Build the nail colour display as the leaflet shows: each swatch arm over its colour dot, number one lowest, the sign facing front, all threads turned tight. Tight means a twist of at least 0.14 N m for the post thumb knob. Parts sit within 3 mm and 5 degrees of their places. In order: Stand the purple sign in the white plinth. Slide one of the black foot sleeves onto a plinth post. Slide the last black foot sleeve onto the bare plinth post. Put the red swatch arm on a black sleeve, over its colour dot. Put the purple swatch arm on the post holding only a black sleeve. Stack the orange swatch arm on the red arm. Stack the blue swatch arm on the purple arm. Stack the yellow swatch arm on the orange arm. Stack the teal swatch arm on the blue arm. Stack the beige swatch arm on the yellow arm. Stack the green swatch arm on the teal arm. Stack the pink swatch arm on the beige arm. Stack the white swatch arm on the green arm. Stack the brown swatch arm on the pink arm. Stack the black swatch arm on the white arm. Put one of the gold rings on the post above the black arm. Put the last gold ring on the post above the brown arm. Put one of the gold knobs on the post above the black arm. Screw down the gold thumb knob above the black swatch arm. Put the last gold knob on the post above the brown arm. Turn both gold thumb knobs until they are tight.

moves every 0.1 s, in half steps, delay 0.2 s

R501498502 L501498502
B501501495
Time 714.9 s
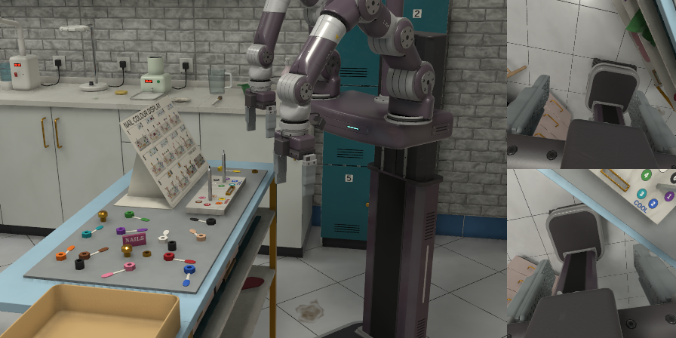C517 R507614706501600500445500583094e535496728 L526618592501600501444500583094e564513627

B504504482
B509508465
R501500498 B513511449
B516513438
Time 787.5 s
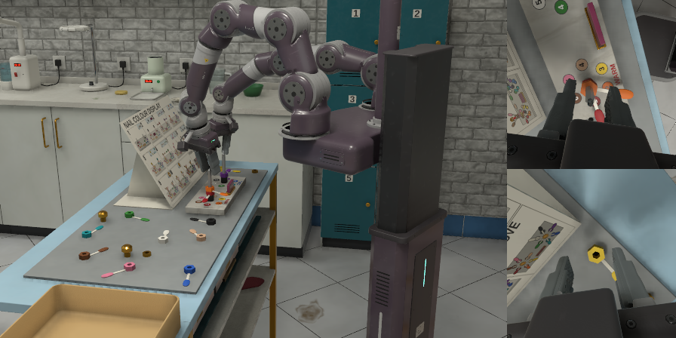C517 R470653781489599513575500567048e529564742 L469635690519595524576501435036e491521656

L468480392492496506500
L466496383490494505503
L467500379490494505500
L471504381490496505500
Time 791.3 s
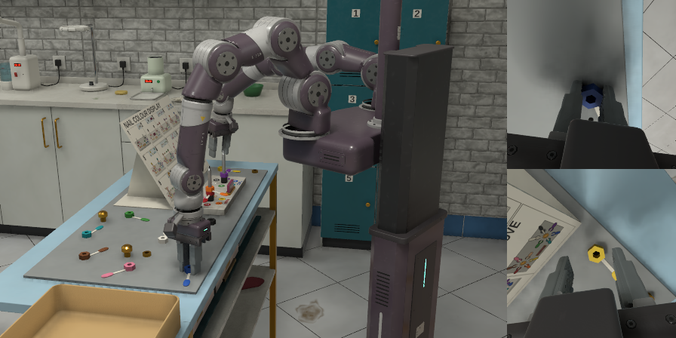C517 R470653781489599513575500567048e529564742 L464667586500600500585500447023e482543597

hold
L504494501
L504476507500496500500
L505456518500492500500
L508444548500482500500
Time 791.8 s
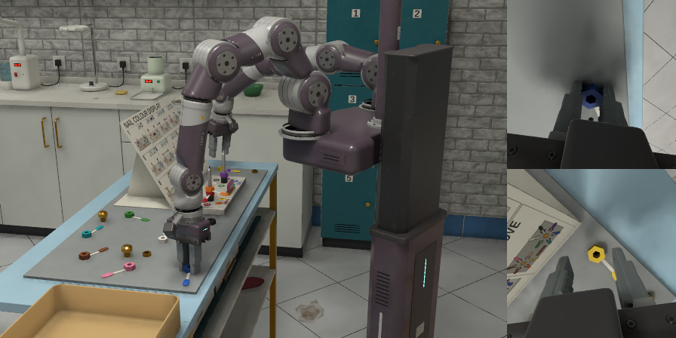C517 R470653781489599513575500567048e529564742 L464667586500600500585500447023e483541598

L509444580500472500500
L512448600502464501500
L513450610502460499500
L515452611504458499500
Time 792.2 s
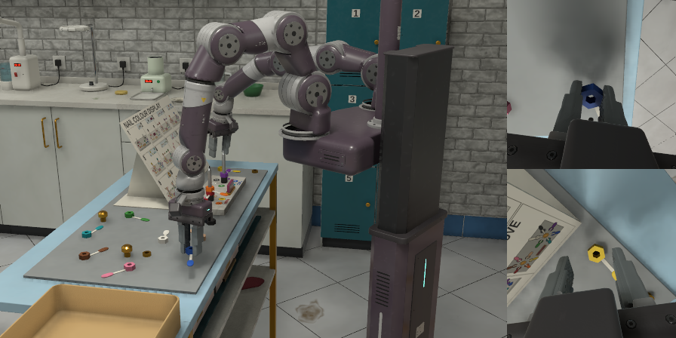C517 R470653781489599513575500567048e529564742 L465656598499600498592500461023e485530610

L515452611504458499500
L514450613504458499500
L515450611502460499500
L517452612502458499500
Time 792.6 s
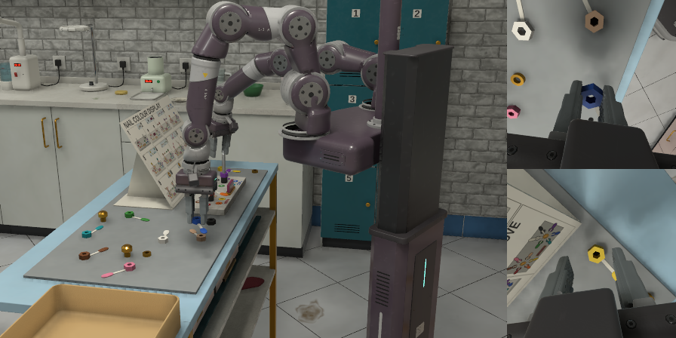C517 R470653781489599513575500567048e529564742 L467645620499600498600501490023e490520626

L516452613504458499500
L515456615504458499500
L515462615504458499500
L515468617504456499500
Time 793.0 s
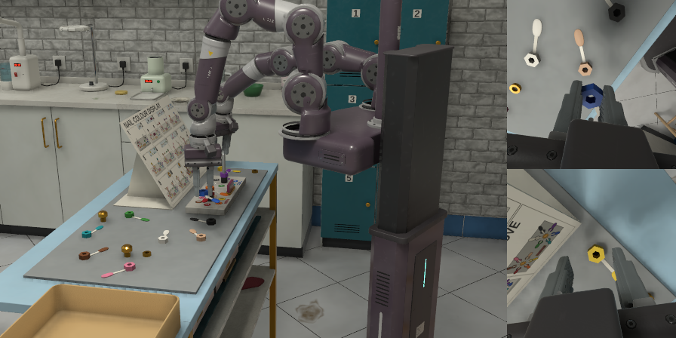C517 R470653781489599513575500567048e529564742 L469635643499600498598501521023e497513640

L514474619504454499500
L514484619504456499500
L514490621504456499500
L516494622505454497500
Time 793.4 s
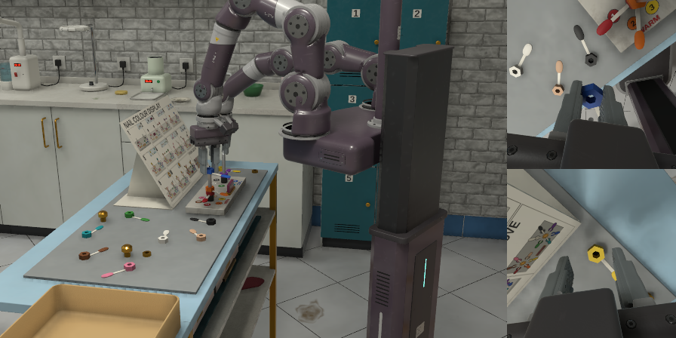C517 R470653781489599513575500567048e529564742 L471629667499600498586502550023e502511652

L516496622502454499500
L514498619502454499500
L514500621504454499500
L516500622504454499500
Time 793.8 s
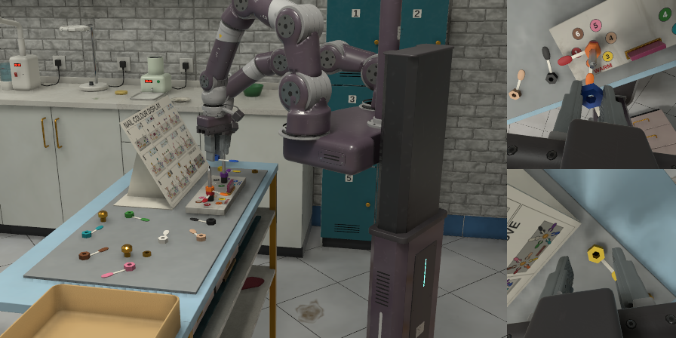C517 R470653781489599513575500567048e529564742 L473629692499600498566502575023e503515665

L514500619502456501500
L514500613502458501500
L513504602504462501500
L510512576504470499500
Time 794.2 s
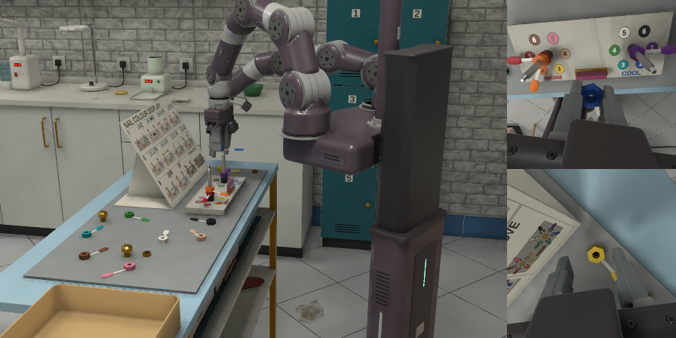C517 R470653781489599513575500567048e529564742 L476629717499600498538502593023e504523679

L507518546504482499500
L502514520502492501500
hold
hold
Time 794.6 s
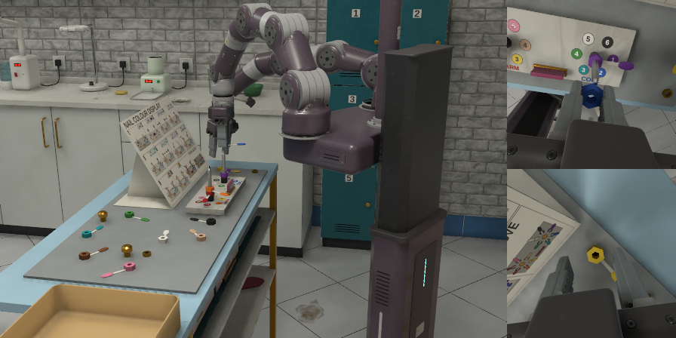C517 R470653782489599513575500567048e529563742 L477632731500600499520501598023e504529685

hold
hold
hold
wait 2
R505516497502500501493 L499508496
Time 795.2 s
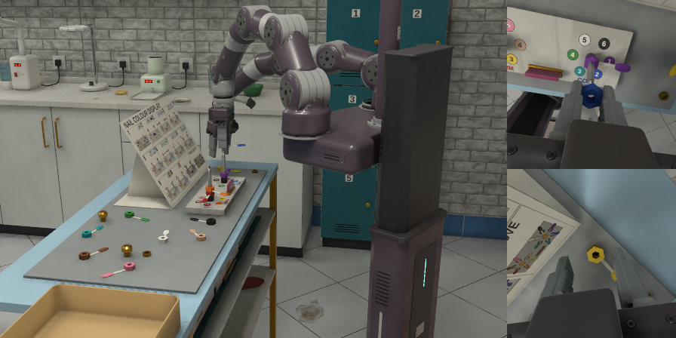C517 R470653781489599513575500567048e529564742 L477632732499600499520501598023e504529685

R509534497502500501489 L499518496500498500500
R509544497 L499522496
R507540498 L501520498
R505536497 L501522498
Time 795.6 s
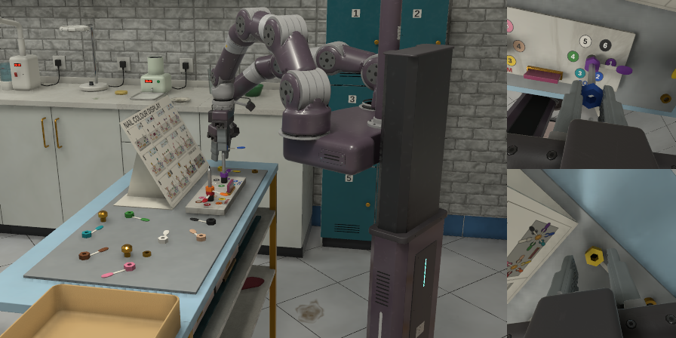C517 R471659781489598513575500567037e529568742 L477635731500600499519501598023e503531686

R502526499 L502526499502500501500
R502516499 L502536499
R502508499499500502482 L502548499
L502556499
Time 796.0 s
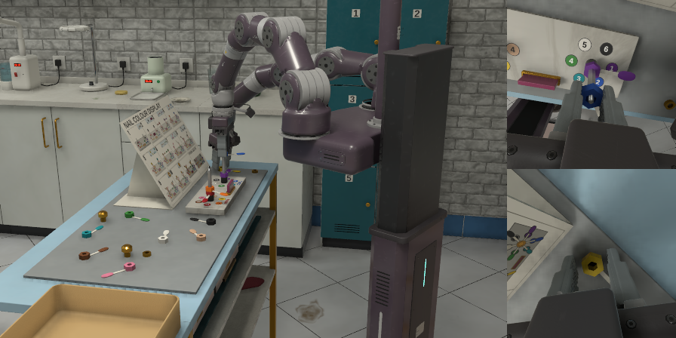C517 R471666781489598513575499567037e529574742 L476641731499600499519501598023e502535687

R502500499 L502554499
L502542499
L502528499
R502498499502500501494
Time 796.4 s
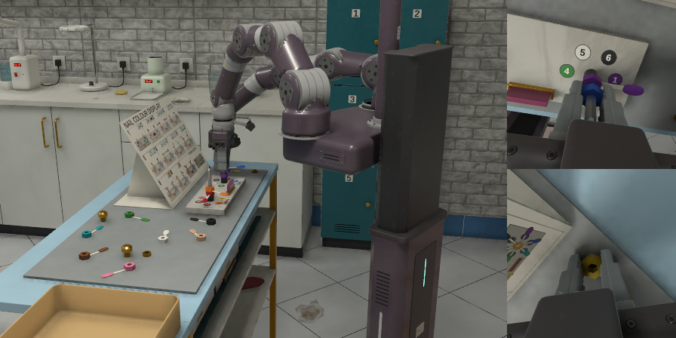C517 R471666781488598513575500567024e529574742 L476652731499600499519501598023e501543690

L502502499
R501498498500500500500
hold
hold
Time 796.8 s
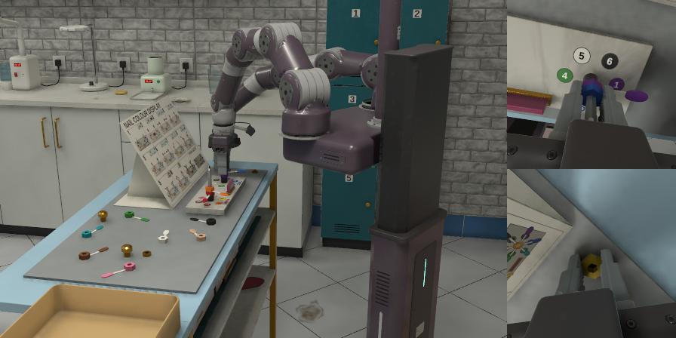C517 R471666781489598513575500567024e529574742 L476654731499600500519500598023e500545690

hold
hold
R503498497
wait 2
R503498497
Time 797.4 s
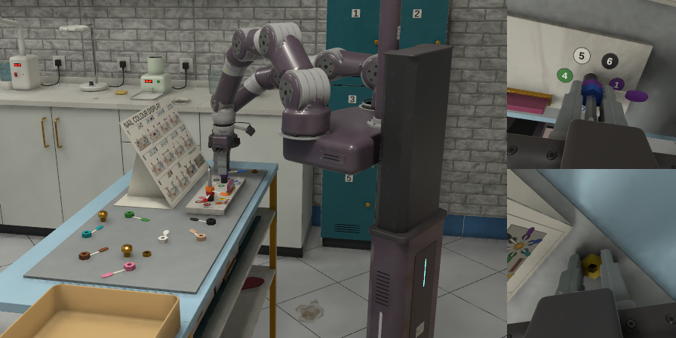C517 R471666781488598513575500567024e529574742 L476654731499600500519501598023e500544690

hold
hold
L502500499500500500513
hold
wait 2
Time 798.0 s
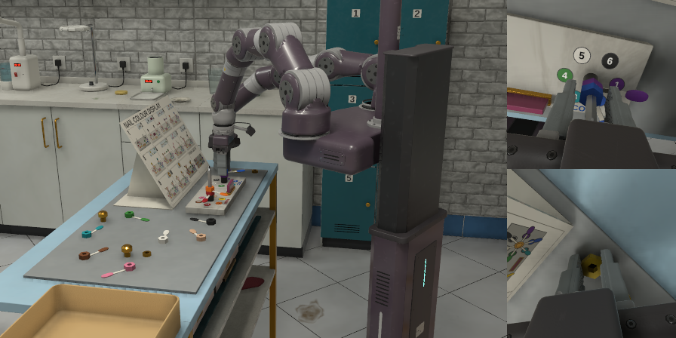C517 R471666781488598513575500567024e529574742 L477654731499600499519501598036e501545691

L501482498
L501458498
L502428499
L503402497
R504486495 L521406487500510500510
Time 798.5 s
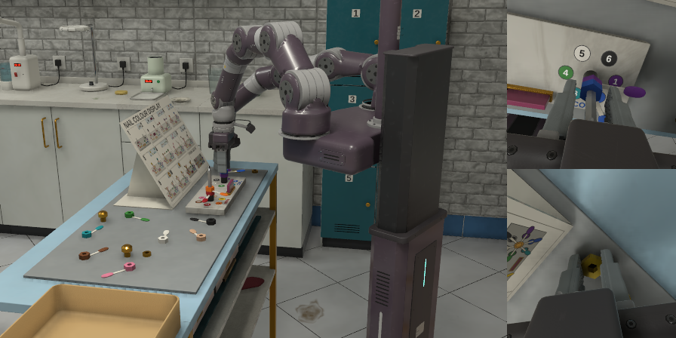C517 R471666781488598513575500567024e529574742 L477649731499600500519500598036e502539689

R503464490500498500500 L551442469499524502500
R500442471500494500500 L540480445499528504503
R500430444500488500500 L486506421501520504500
R498426418500484500500 L435518410501510504500e463498456
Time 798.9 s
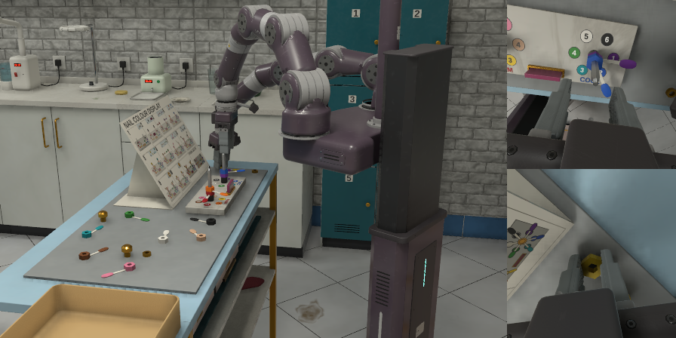C517 R471662780488598513574500567024e529566741 L483634727498600500529500596048e507525682

R493426404499482498500 L410520410501504504500
R495428400499482498500 L405518415501502504500
R496428403499480498500 L406516417501500504500
R498430401498480499500 L408516418501500504500
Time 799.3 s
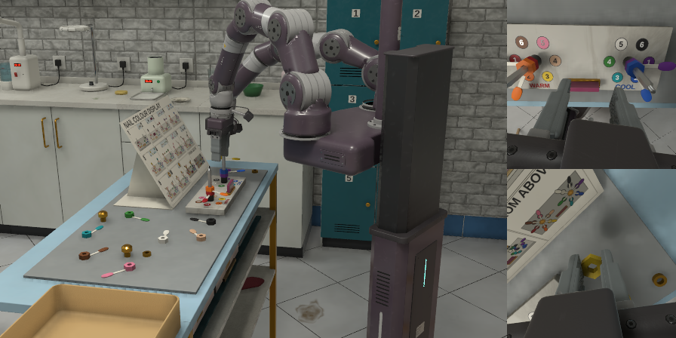C517 R470647763486598513566500575024e528545731 L469637710495600502536500593048e498525673

R500434398498480499500 L406516417500500506500
R499444393499480498500 L406516417500500506500
R496452388499478498500 L406518417500498506500
R495462384498476499500 L403518419
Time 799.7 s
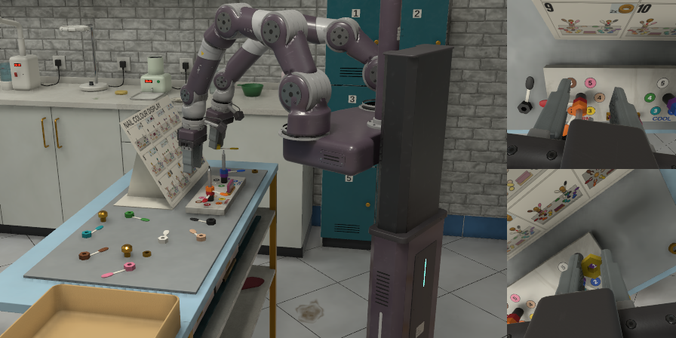C517 R470633743484598511555500584024e531531719 L450641693493600503537500593048e487528664

R496474382498476499500 L403516419500500506500
R496486380498476499500 L406516417500500506500
R497494378498476499500 L408516418500500506500
R498498382498476499500 L405516419500500506500
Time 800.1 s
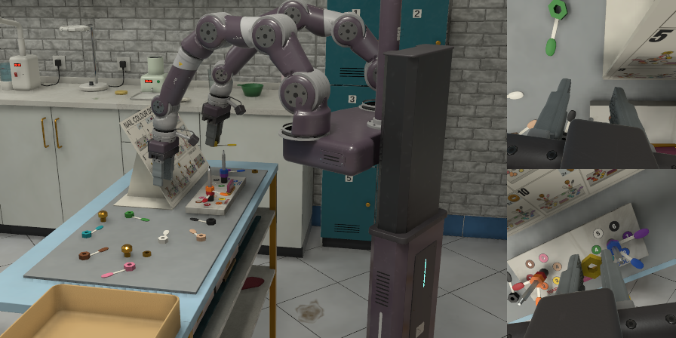C517 R468627719483598508540499592024e532525707 L430645675491599504537499593048e475535654

R498500389498478499500 L405514419500500506500
R499506408498482499500 L405514419500498506500
R500516437498486499500 L407516420502498507500
R500516466 L409516420
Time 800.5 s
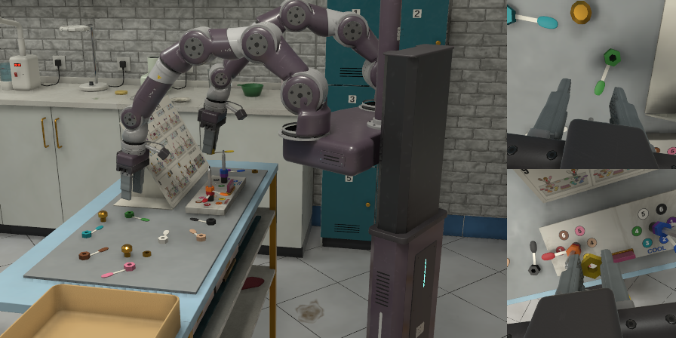C517 R468627695483598505524499597024e531526695 L410649658488599505537499593048e465544644

R502508486 L410518423500500506500
L427522436
L454528459
R504498501 L477522479
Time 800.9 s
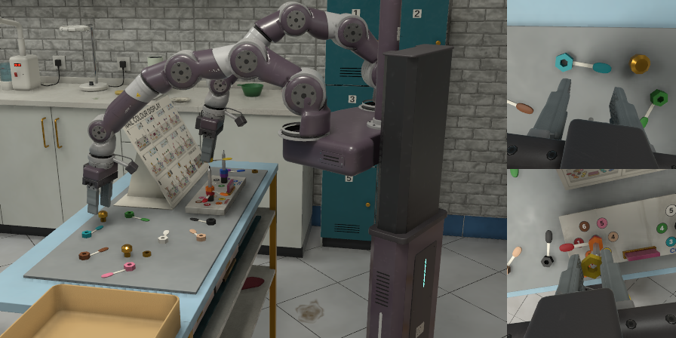C517 R467629689483598504520500598024e531528693 L391653642486599507537499593048e458560634

L493510494
hold
L502498501
L502498499501500502500
